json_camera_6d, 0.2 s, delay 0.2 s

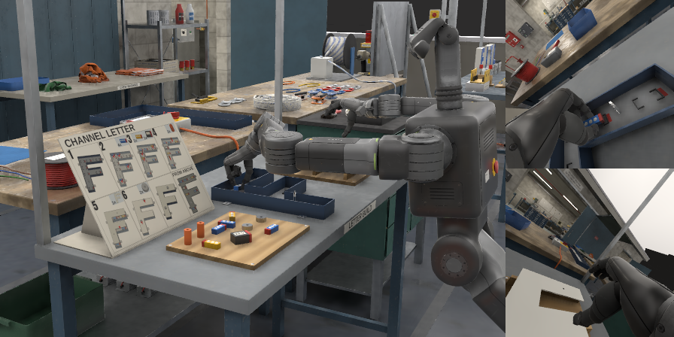R 287 -154 2190, -43 62 66, -50 -77 39, 86, tips 15 -4 124, 21 98 125, 4 97 125, -12 98 122, -28 98 106. L -42 51 1972, 0 96 28, 92 11 -39, 3, tips 16 -34 124, 16 -60 124, 6 -45 62, -10 -42 56, -22 -41 51. Base. Camera 566, 1 -97 -25
{"right": {"position": [0.287, -0.154, 2.190], "rotation": [-0.751, 0.165, -0.639, -0.504, -0.769, 0.394], "gripper": 0.086, "thumb": [0.015, -0.004, 0.124], "index": [0.021, 0.098, 0.125], "middle": [0.004, 0.097, 0.125], "ring": [-0.012, 0.098, 0.122], "little": [-0.028, 0.098, 0.106]}, "left": {"position": [-0.042, 0.051, 1.972], "rotation": [0.402, -0.257, 0.879, 0.916, 0.113, -0.385], "gripper": 0.003, "thumb": [0.016, -0.034, 0.124], "index": [0.016, -0.060, 0.124], "middle": [0.006, -0.045, 0.062], "ring": [-0.010, -0.042, 0.056], "little": [-0.022, -0.041, 0.051]}, "base": [0.000, 0.000, 0.000]}

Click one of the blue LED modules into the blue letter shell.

{"right": {"position": [0.287, -0.154, 2.190], "rotation": [-0.751, 0.165, -0.639, -0.504, -0.769, 0.393], "gripper": 0.087, "thumb": [0.015, -0.004, 0.124], "index": [0.021, 0.097, 0.125], "middle": [0.004, 0.097, 0.125], "ring": [-0.012, 0.098, 0.122], "little": [-0.028, 0.098, 0.106]}, "left": {"position": [-0.042, 0.048, 1.971], "rotation": [0.401, -0.257, 0.879, 0.916, 0.113, -0.385], "gripper": 0.000, "thumb": [0.017, -0.046, 0.120], "index": [0.017, -0.048, 0.120], "middle": [0.006, -0.045, 0.062], "ring": [-0.011, -0.042, 0.056], "little": [-0.021, -0.041, 0.052]}, "base": [0.000, 0.000, 0.000]}
